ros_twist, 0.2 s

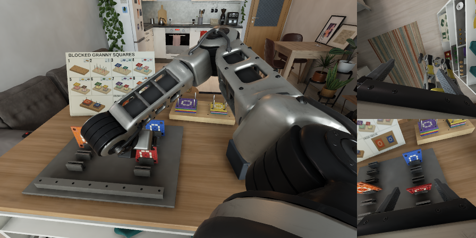R 406 -305 114, 36 -61 -71, -86 -50 0, 90. L 290 330 241, 0 0 -100, 0 -100 0, 110. Base. Head -53 34. Camera 93 -71 448, 49 -66 -56, -80 -60 0

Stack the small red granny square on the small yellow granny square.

right_twist: {linear: {x: -0.001, y: -0.001, z: -0.025}, angular: {x: 0.00, y: 0.00, z: 0.00}}
right_gripper: {position: 0.090}
left_twist: {linear: {x: 0.000, y: 0.000, z: 0.000}, angular: {x: 0.00, y: 0.00, z: 0.00}}
left_gripper: {position: 0.110}
cmd_vel: {linear: {x: 0.000, y: 0.000}, angular: {z: 0.00}}
head: {pan: 0.00, tilt: 0.00}
